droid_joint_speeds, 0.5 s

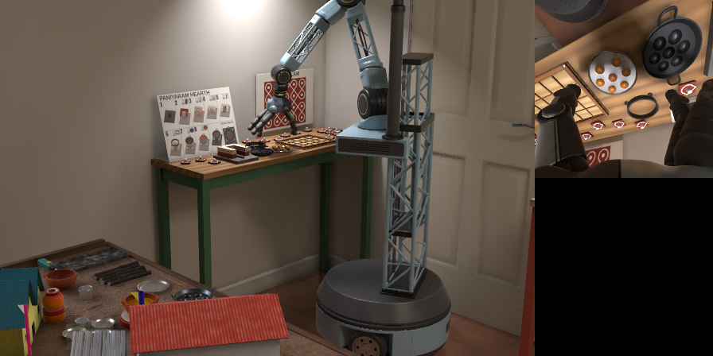R joints 50 24 54 132 -46 35 0, 548 -53 94, 11 -10 -99, 77 63 3, 149, tips 0 -87 176, 30 125 157, 0 85 179, -30 125 157. Torso joints 474. Base. Camera -699 3164 770, 36 -90 -25, -93 -37 0

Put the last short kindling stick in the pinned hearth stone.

[0.31, -0.03, -0.16, 0.01, 0.02, -0.07, -0.08, 0.02, 0.000, 0.000, 0.000, 0.000, 0.000, 0.000, 0.000, 0.000, 0.000, 0.000, 0.000, 0.000, -0.001, 0.000, 0.000, 0.000]
